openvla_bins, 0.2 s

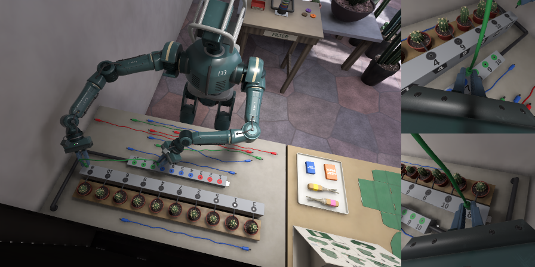R -549 141 999, 18 94 30, -95 25 -21, 13. L -205 152 1050, -66 62 42, -49 -78 40, 13. Base. Camera 1919, 6 -49 -87

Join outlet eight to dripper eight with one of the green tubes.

118 139 131 127 136 139 0 102 129 142 128 123 121 1 128 128 128
